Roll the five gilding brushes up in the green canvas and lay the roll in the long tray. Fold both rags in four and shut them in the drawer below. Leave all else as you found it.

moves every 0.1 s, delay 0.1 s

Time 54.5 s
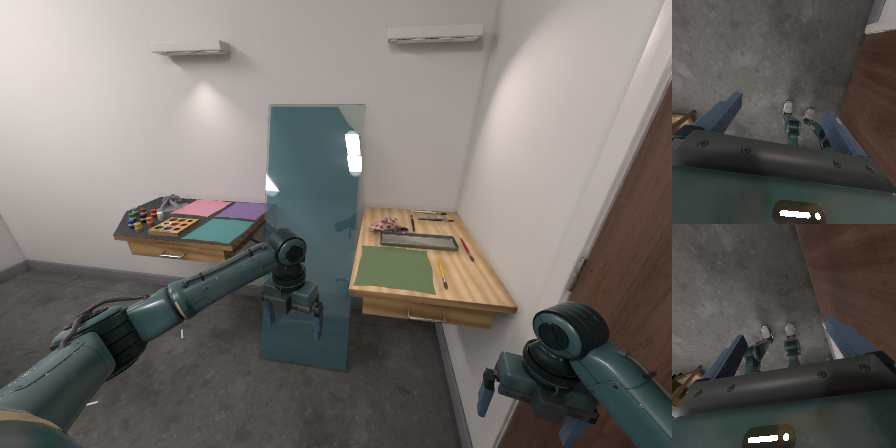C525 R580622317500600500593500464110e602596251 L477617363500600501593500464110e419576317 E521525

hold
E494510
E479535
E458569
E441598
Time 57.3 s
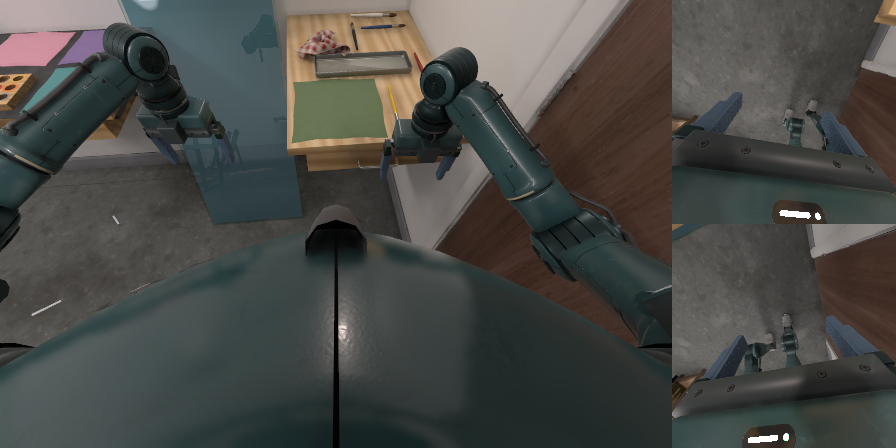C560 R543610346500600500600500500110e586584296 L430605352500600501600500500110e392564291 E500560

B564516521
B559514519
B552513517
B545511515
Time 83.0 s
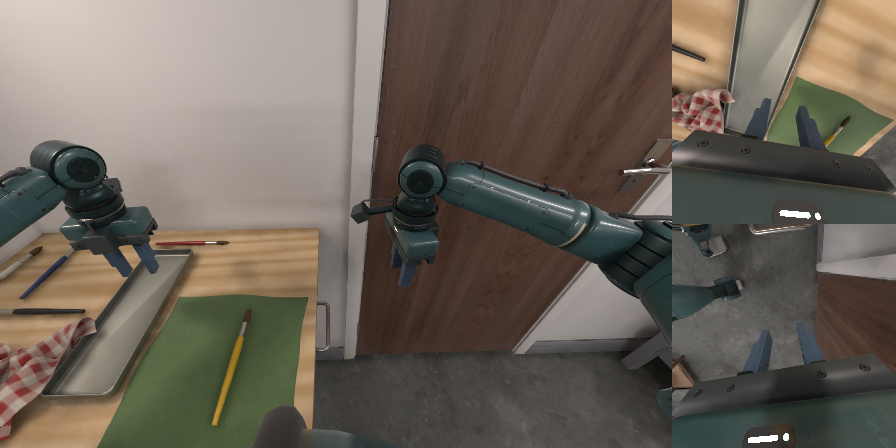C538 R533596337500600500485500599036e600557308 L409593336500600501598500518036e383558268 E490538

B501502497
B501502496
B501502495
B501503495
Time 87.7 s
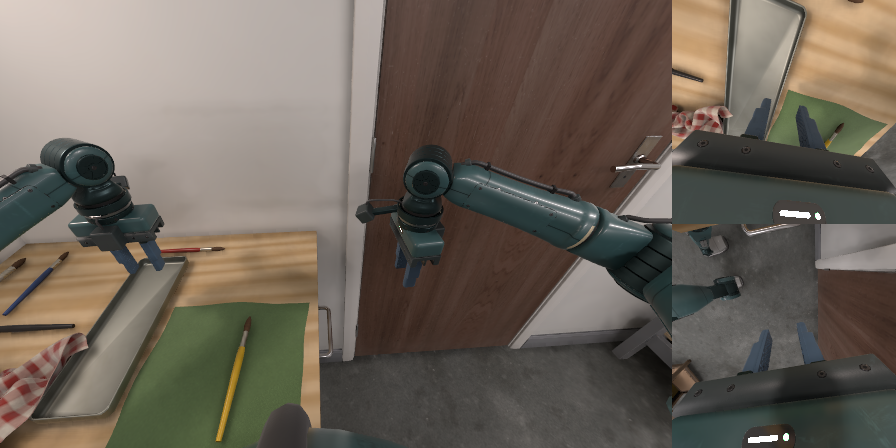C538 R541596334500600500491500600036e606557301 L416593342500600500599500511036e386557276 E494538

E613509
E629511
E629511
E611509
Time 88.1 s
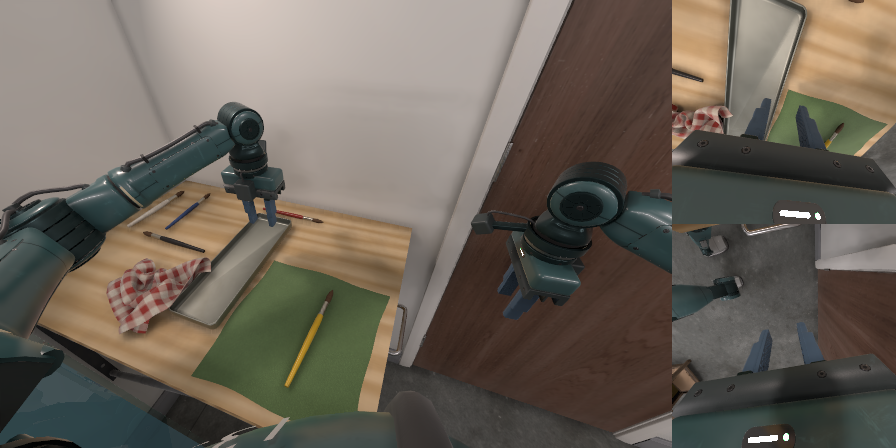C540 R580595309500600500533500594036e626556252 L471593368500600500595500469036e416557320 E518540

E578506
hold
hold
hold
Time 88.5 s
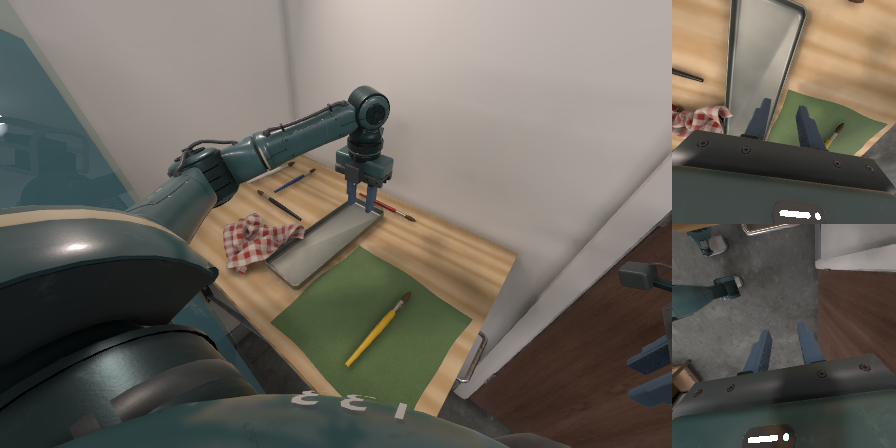C542 R602595280500600500563500578036e626556211 L518592371500600500579500439036e450556344 E538542

hold
hold
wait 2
L502501502500496500500
L504502504500492499500
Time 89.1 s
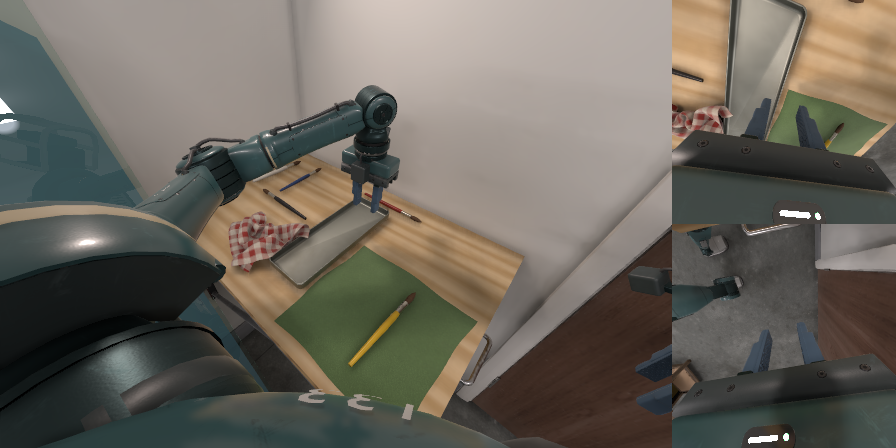C542 R602595279500600500563500578036e626556210 L519592372500600500580500440036e452556345 E538542

L507503507500487498500
L509503509501484498497
L510504510501482498500
L510504511501481498500
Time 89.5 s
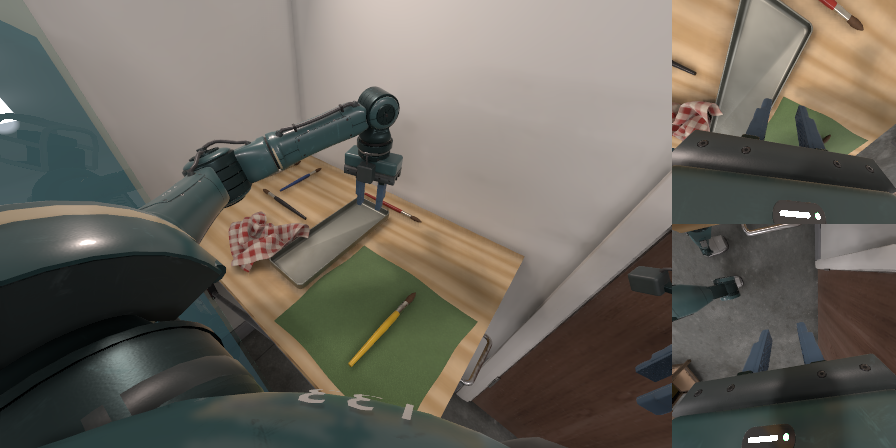C542 R602595279500600500563500578036e626555210 L523594375503600501591498459033e455557345 E538542

L509504511500481498500
L510504510500482498500
L510504510501482497500
L510504510501482497500
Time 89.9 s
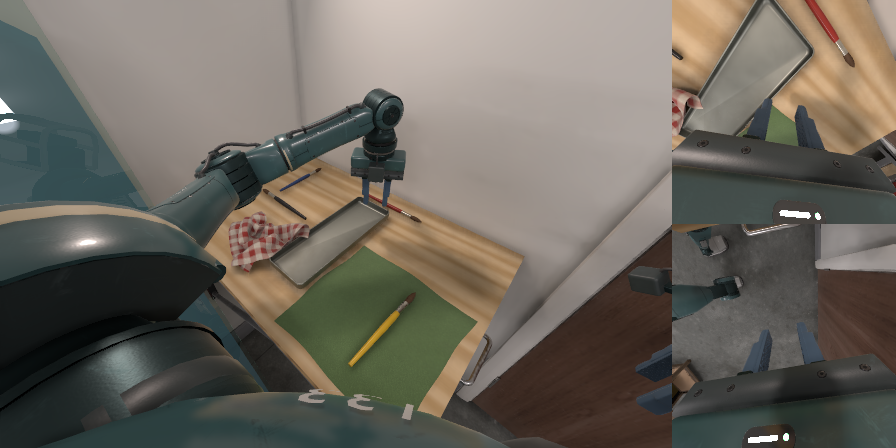C542 R602595279500600500563500578036e626555210 L527595379506600503599495485033e459558345 E538542

L508504510501482498500
L509504510501482498500
L510503511501482498500
L510503511500481498497
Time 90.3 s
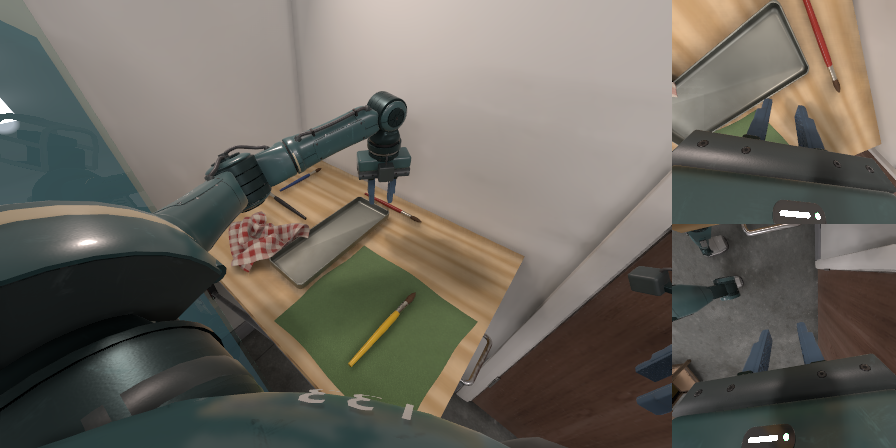C542 R602595279500600500563500578036e626555210 L530597384507600505599492512033e463559344 E538542

L510503510501482498500
L509504510501482498500
L509504510501482498500
L509505511500481497500
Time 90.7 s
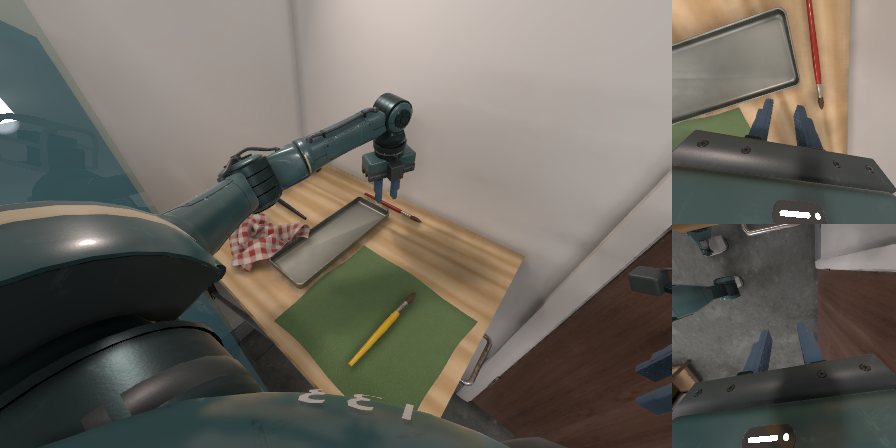C542 R602595279500600500563500578036e626555210 L534598388509599508592489538030e468560344 E538542

L511508513500482497500e513498499
L513512515501482497500
L517517518501482497500
L519520520500482497500
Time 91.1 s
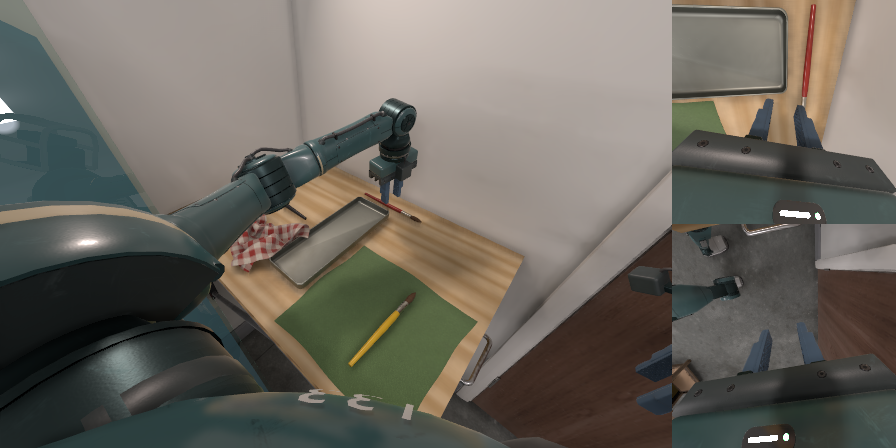C542 R602595279501600500563500578036e626556210 L540603395510599511578485560030e475559343 E538542

L517518518500485497500
L512514513501490498500
L506507508501495499500
hold
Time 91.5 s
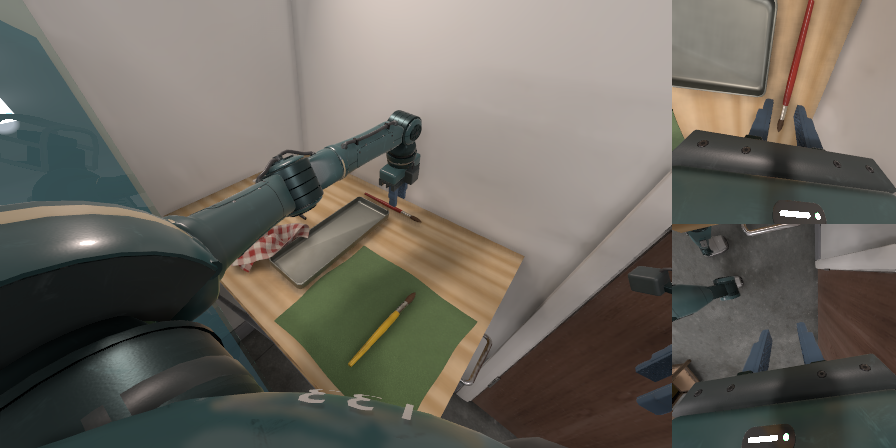C542 R602595279501600500563500578036e626555210 L545609400511599513567483572030e485558341 E538542

hold
hold
L499509503500500500497
L499517507499500500496
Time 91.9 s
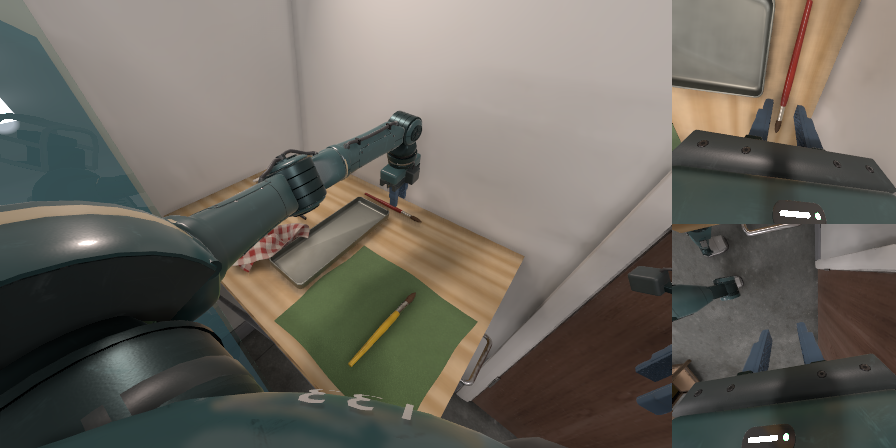C542 R602595279500600500563500578036e626555210 L545610401512598513567483572028e486558340 E538542

L499521509
L500518508
L499511505
L500503502
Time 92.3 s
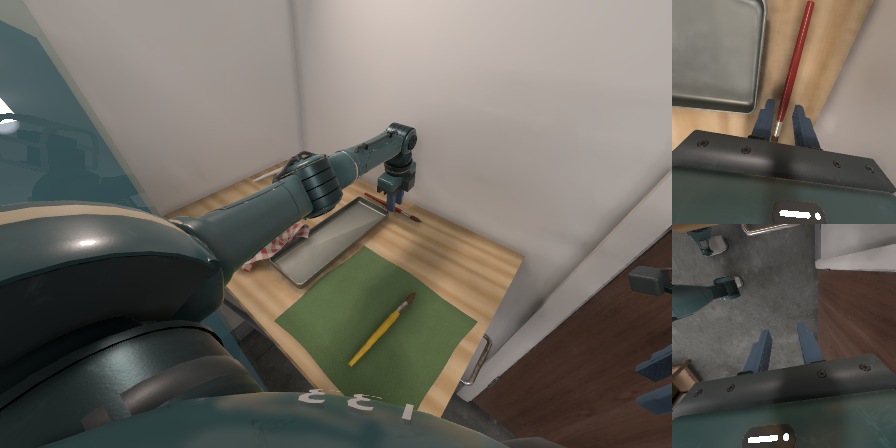C542 R602595279500600500563500578036e626556210 L544618404511599512567484572026e493557338 E538542

L500500500500499500500
hold
L500500500
hold
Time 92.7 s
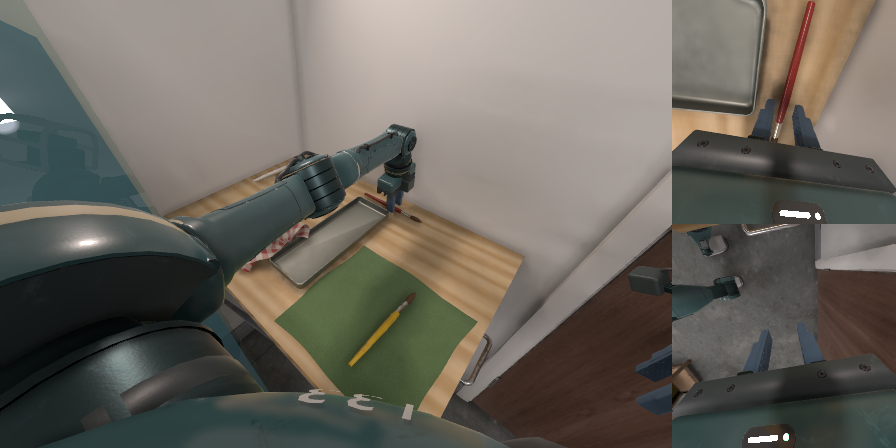C542 R602595279500600500563500578036e626556210 L544618404511599512567484573026e493556338 E538542

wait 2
L500501500
L500503500
L500504500
L500504500500501501500
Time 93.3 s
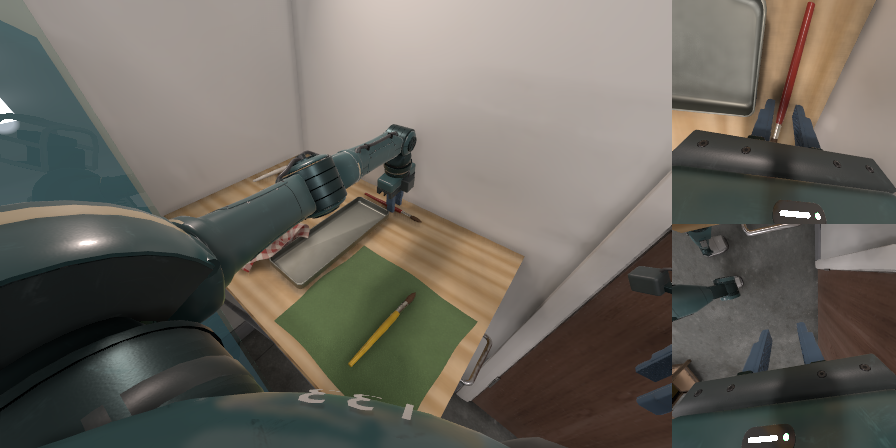C542 R602595279500600500563500578036e626556210 L544618404511599512566484573026e494556337 E538542

L500503500
L500502500
L500503500
L500504500
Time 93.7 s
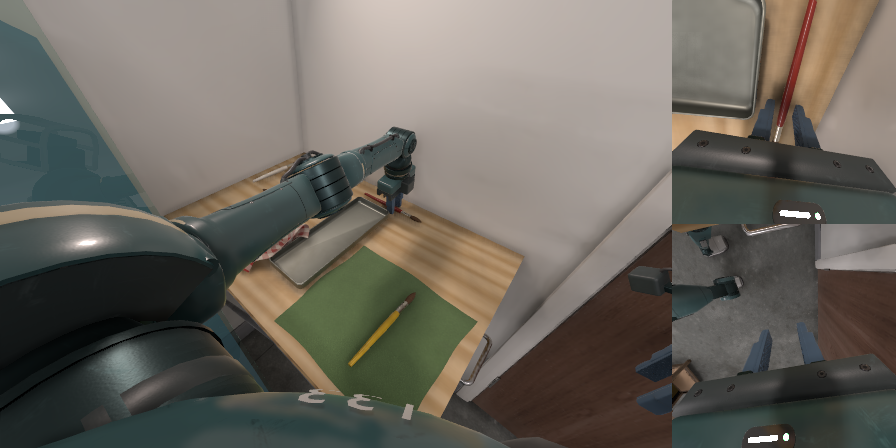C542 R602595279500600500563500578036e626556210 L544619404511599512567484572026e496556337 E538542

L500500500
hold
hold
hold
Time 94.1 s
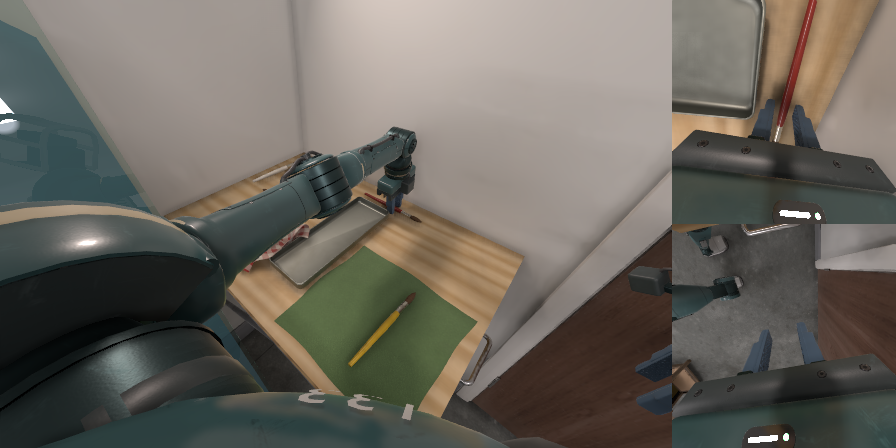C542 R602595279500600500563500578036e626556210 L544619404510599512567484572026e496556337 E538542

hold
hold
L500500501500500500497
hold
L501500500500500500497
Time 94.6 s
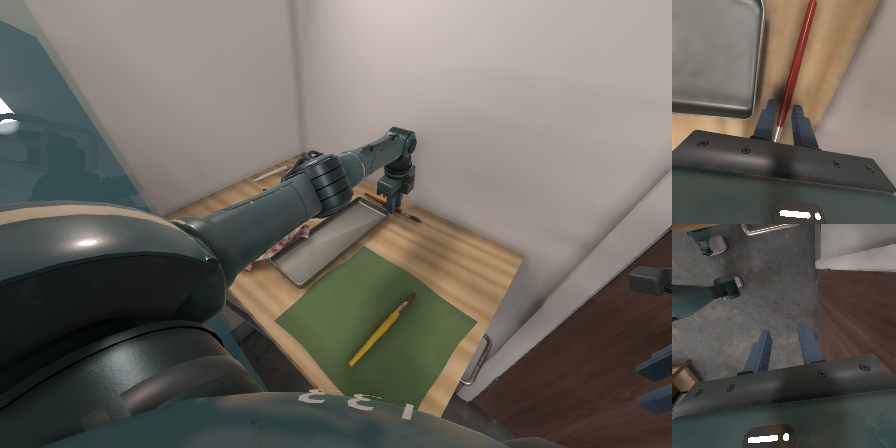C542 R602595279500600500563500578036e626555210 L544619404510599512567484572023e496555336 E538542

L500500500
L500500500500500500497
hold
L500501500500500500497
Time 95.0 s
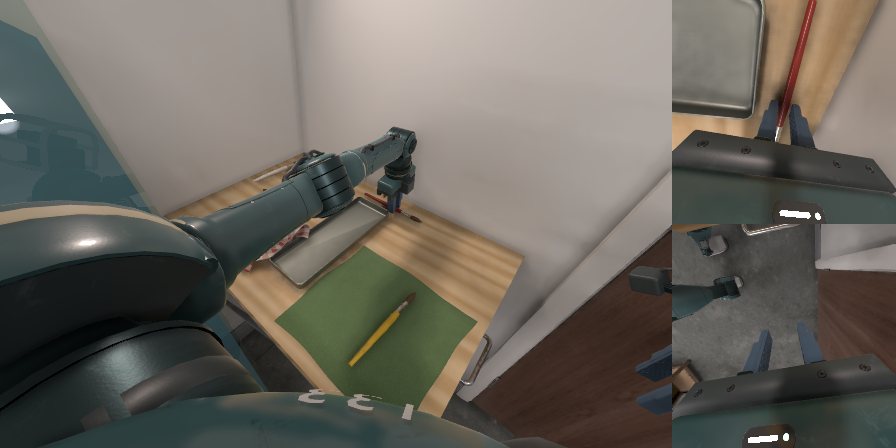C542 R602595279500600500563500578036e626555210 L544620404510599511567485572017e497555336 E538542

L500501500
L500501500500500500497
hold
L500501500500500500497
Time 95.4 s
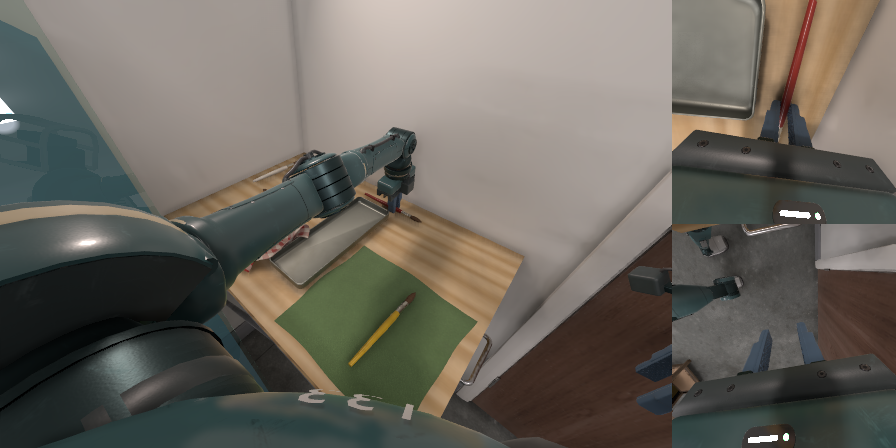C542 R602595279500600500563500578036e626555210 L545620404510599512567484572012e497555336 E538542

hold
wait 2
L499490498500500500497
L498480494
L495475485499504500500
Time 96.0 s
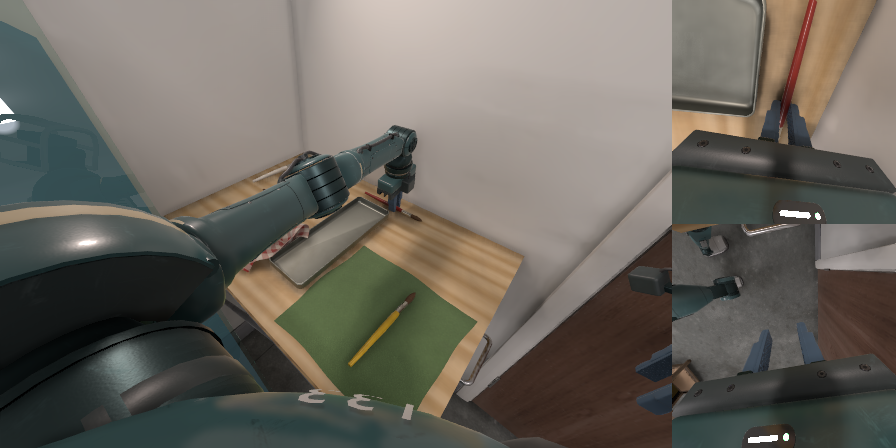C542 R602595279500600500563500578036e626555210 L544616403510599512567484572012e491557339 E538542

L495476475499508501500
L495483465499512503500
L495490458498516504500
L495496455498518504500
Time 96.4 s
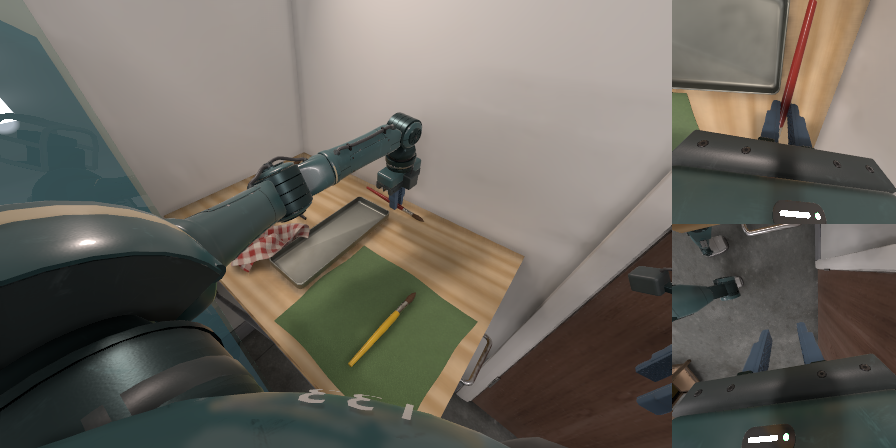C542 R602595279500600500563500578036e626556210 L542608390509599509578488561012e477563341 E538542

L495496455498519504500e478509501
L495498458498519504500e483505501
L495500462498519503500
L496502465499518502500
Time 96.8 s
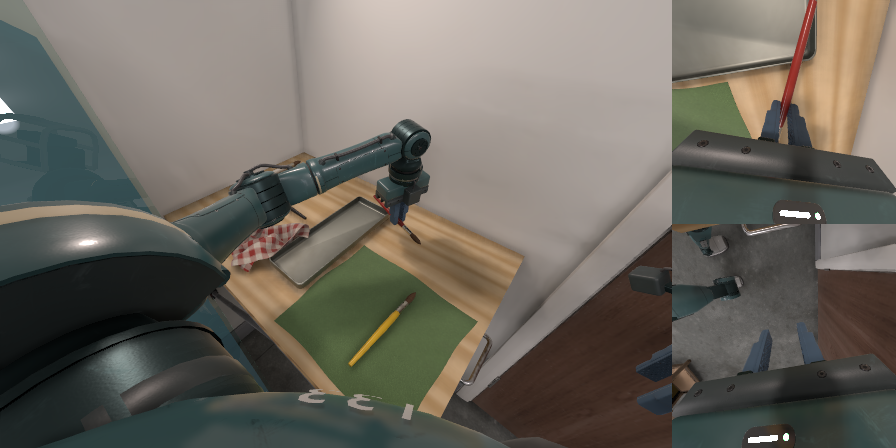C542 R602594279500600500563500578036e626555210 L540607372506600506592493538012e468567342 E538542

L495502467499518502500
L496501468498519501500
L495502468498519501500
L495502468499518502500
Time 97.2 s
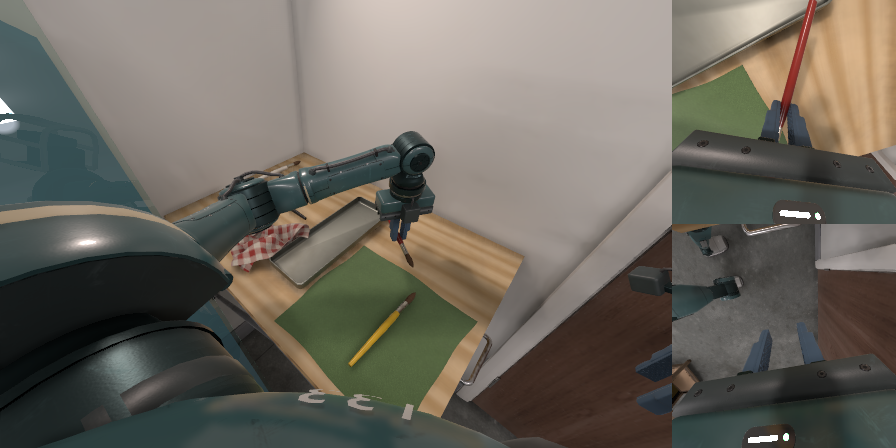C542 R602595279500600500563500578036e626556210 L538608359505600503599495511012e464569341 E538542

L495502468499518502500
L495502468499518502500
L495502468499518502500
L495502468499518502500
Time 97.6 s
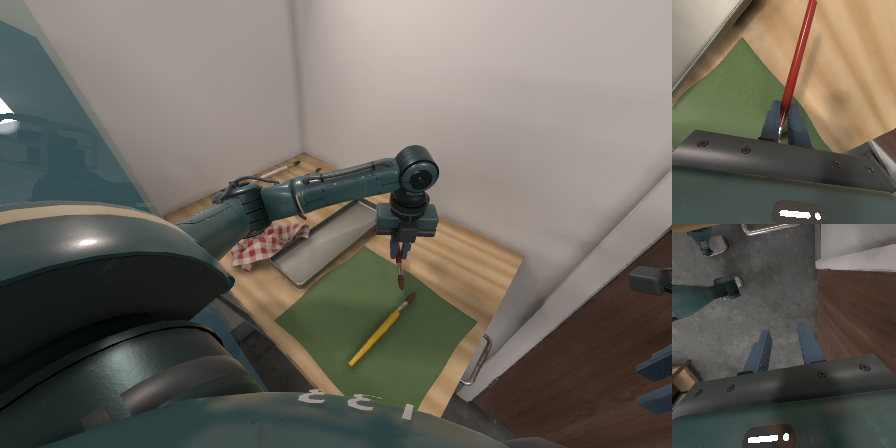C542 R602595279500600500563500578036e626556210 L536609345503600502599498486012e462571340 E538542

L495501467499519502500e496496502
L494501468499518501500e496490504
L494501468499518501500e498494503
L494504463499518501500e501502499
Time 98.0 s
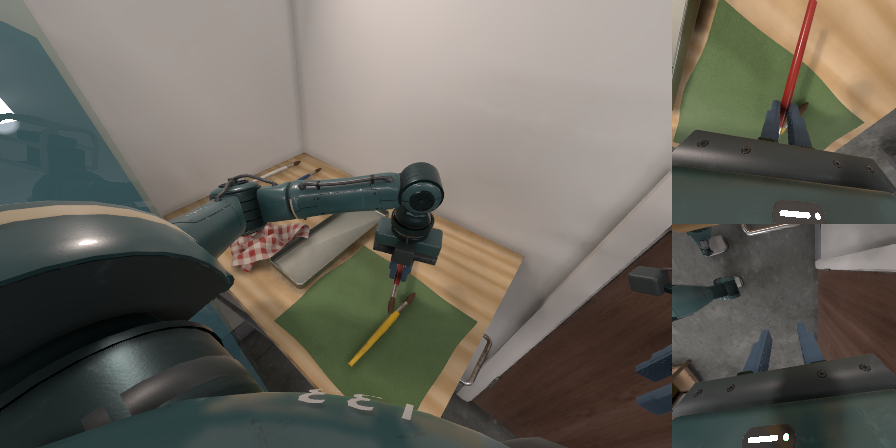C542 R602595279500600500563500578036e626556210 L534610333501600501593499463012e460570341 E538542

L493506457499517501500e504506497
L492507452500517501500e505500500
L492509452500516500500e508500500
L493511462499512500500e506504498
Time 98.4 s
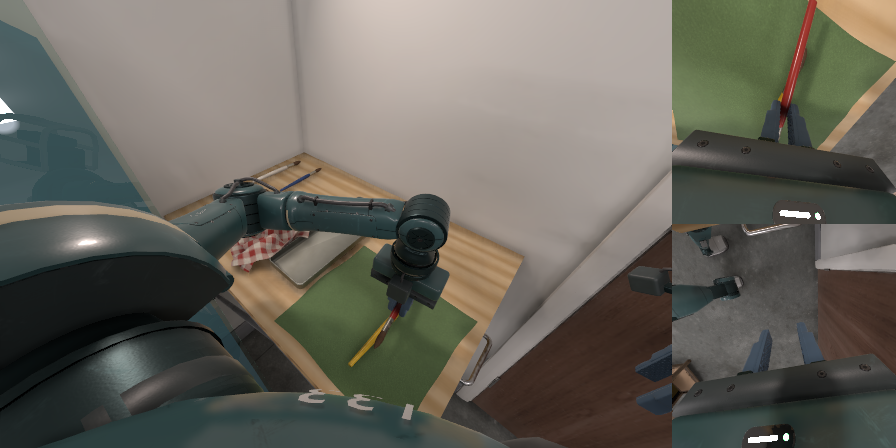C542 R602595279500600500563500578036e626556210 L531612312500600501579501438012e462570341 E538542

L495514477499507500500
L497510490
hold
hold
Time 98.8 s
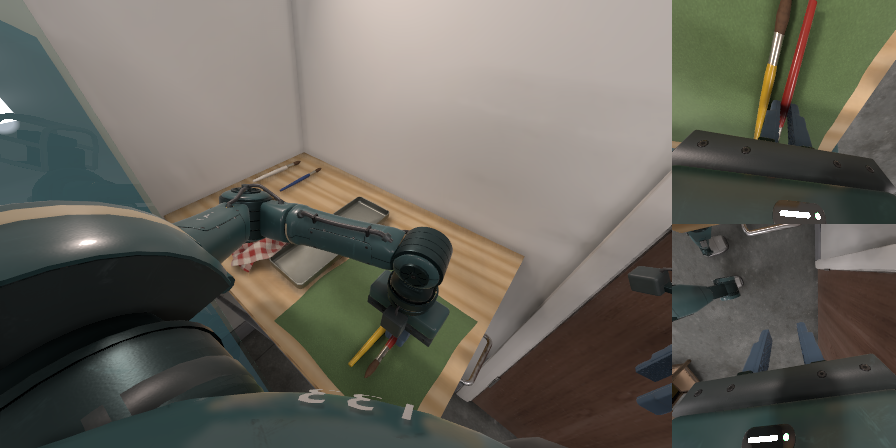C542 R602595279500600500563500578036e626556210 L529616306500600500575500433012e463572339 E538542

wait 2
L500502501500501500500
L499503502
L498504502500502500500
L498504502500502500500
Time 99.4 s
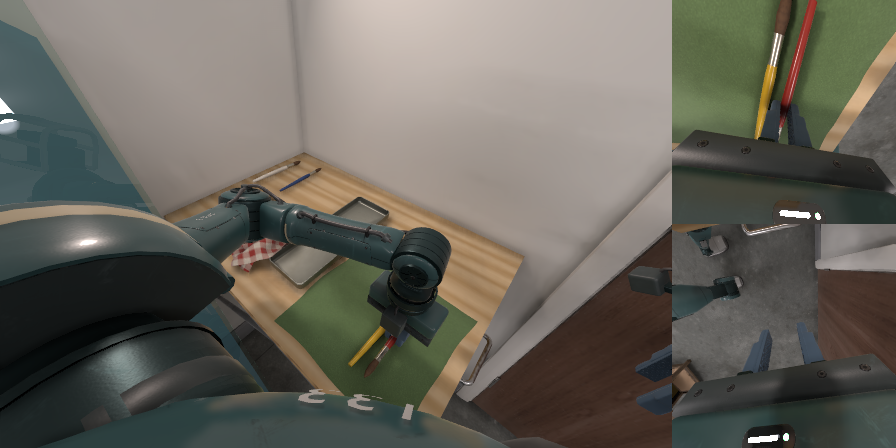C542 R602595279500600500563500578036e626555210 L529617307500600500574500433012e462572339 E538542

hold
hold
hold
L500501500
L501502500
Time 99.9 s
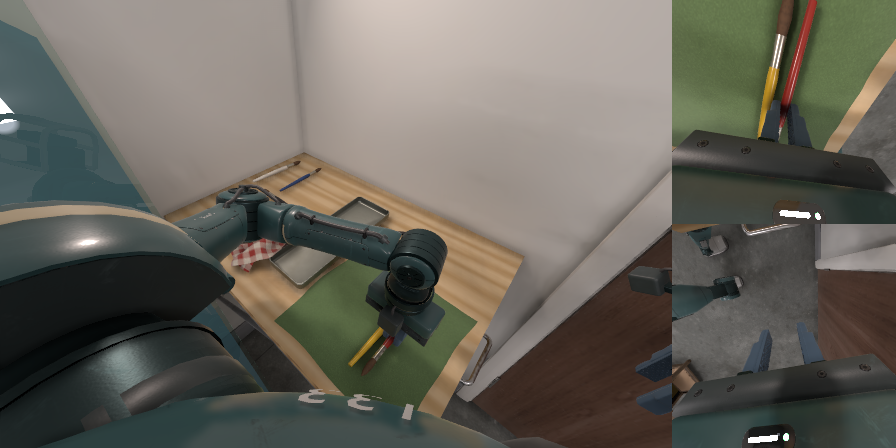C542 R602595279500600500563500578036e626555210 L528618307500600500573500432012e461573339 E538542

L500503499
L500503499
L500503500
L500503500
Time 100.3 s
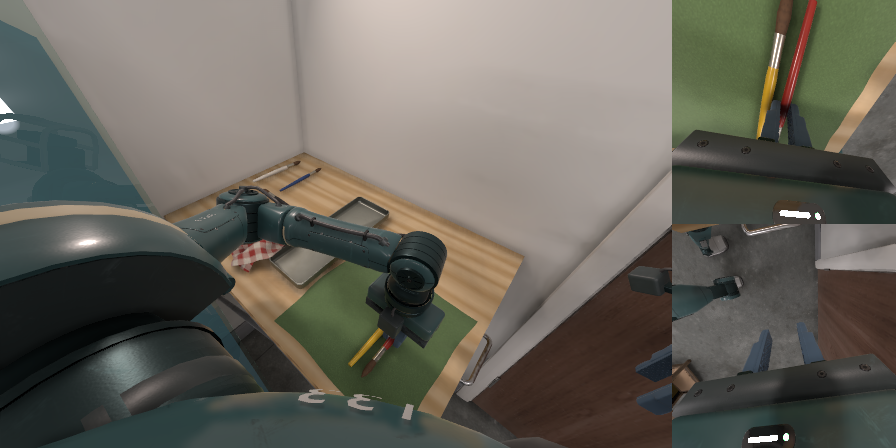C542 R602595279500600500563500578036e626555210 L529619307500600500573500431012e461573339 E538542

L500503500
L500500500
hold
hold
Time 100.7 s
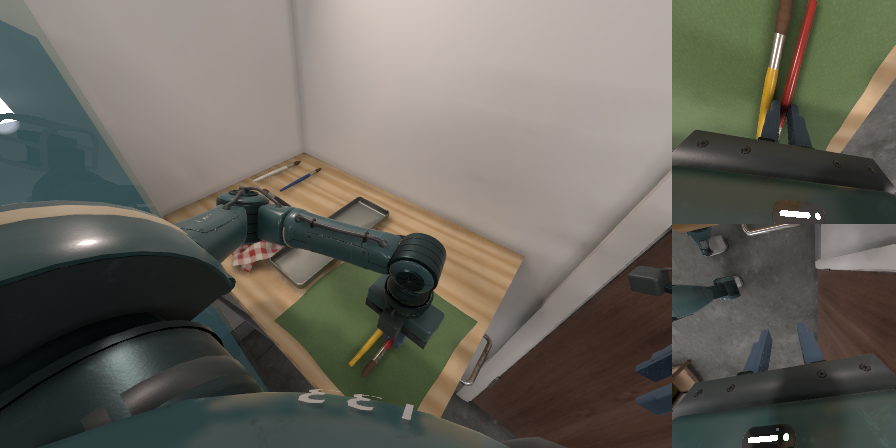C542 R602595279500600500563500578036e626556210 L529620307500600500573500431012e461573339 E538542

hold
hold
hold
L500500500500500500506
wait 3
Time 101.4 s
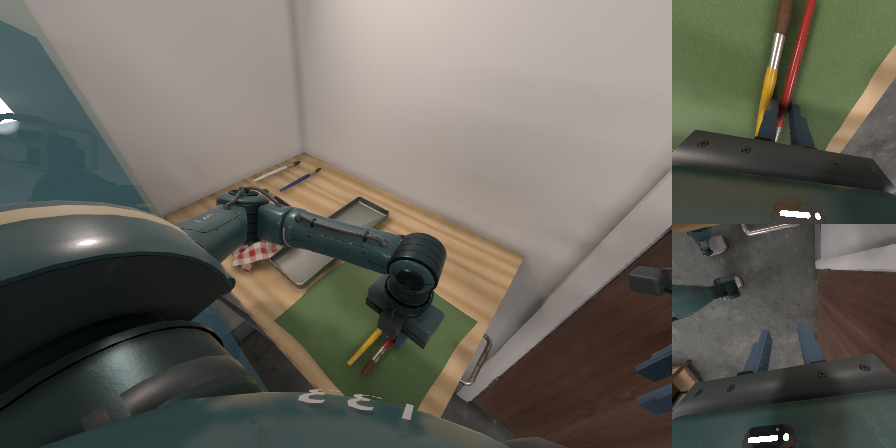C542 R602595279500600500563500578036e626556210 L529620307500600500573500432018e461573339 E538542

hold
hold
L500490500
L499479503500501500500
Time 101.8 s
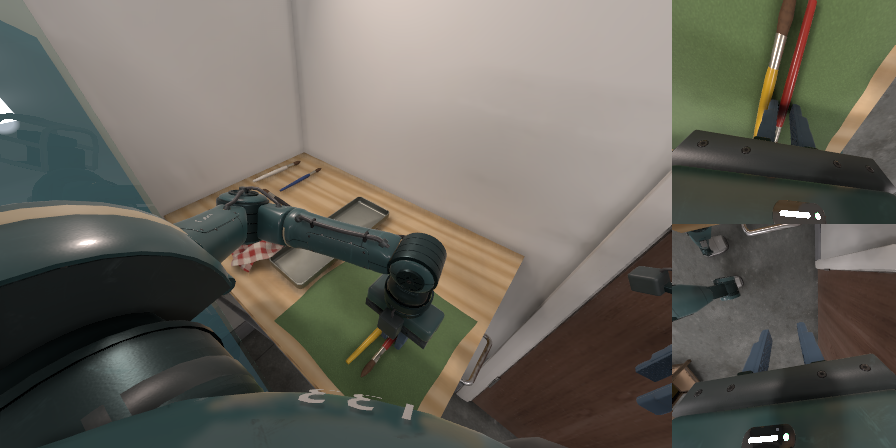C542 R602595279500600500563500578036e626556210 L529619307500600500573500432018e462573339 E538542

L496474515500504500500
L492477530500507500504
L489480542500510500500
L488483547500512500503
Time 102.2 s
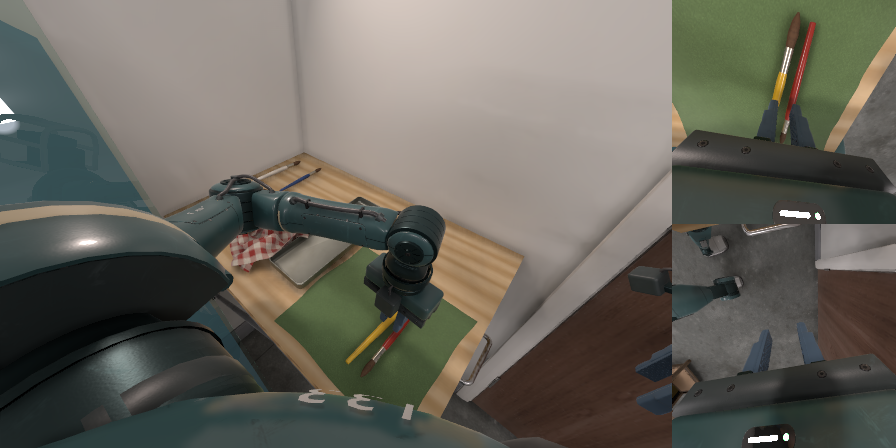C542 R602595279500600500563500578036e626556210 L526609315500600500568500427022e456566342 E538542

L488484548500512500500
L487485547500512500500
L482489543500514500500
L477495540501516500500
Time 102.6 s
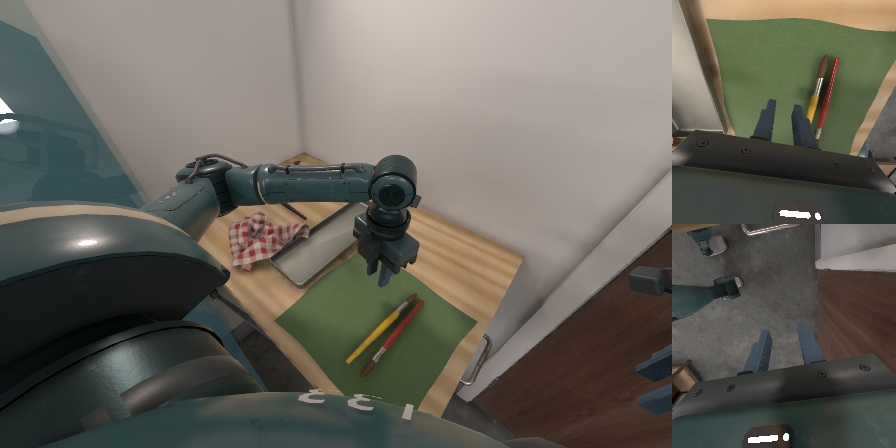C542 R602595279500600500563500578036e626555210 L521603335500600500554500416023e445559343 E538542

L475499536501518500500
L474500535500518500503
L474500535500518500500
L474500535500518500500
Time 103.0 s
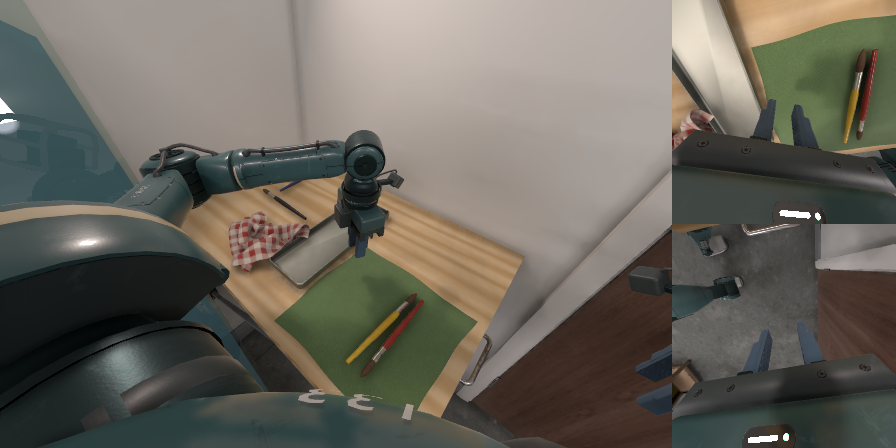C542 R602595279500600500563500578036e626555210 L510602350500600500531500405026e435555341 E538542

L474500535500519500500
L474500534500519500500
L474501535501518500500
L474500535501518500500e488491496
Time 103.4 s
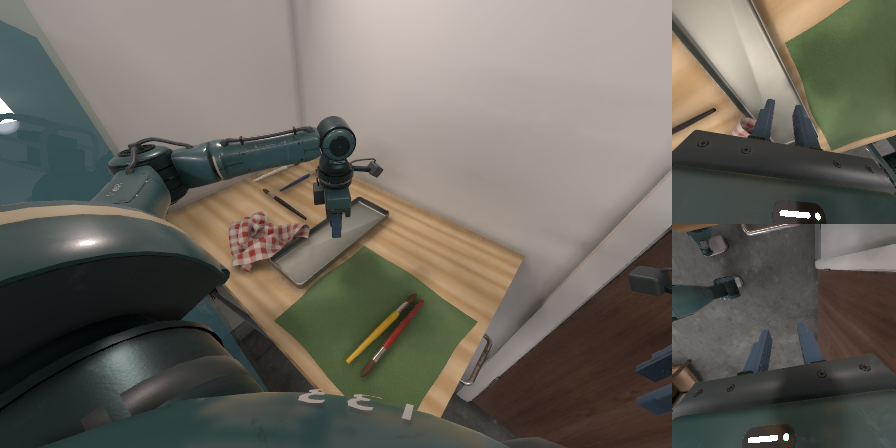C542 R602595279500600500563500578036e626555210 L499602365500600500505500400026e428552339 E538542

L473500535500518500500
L474500534500519500503
L474500534501519500500
L474500535501518500500
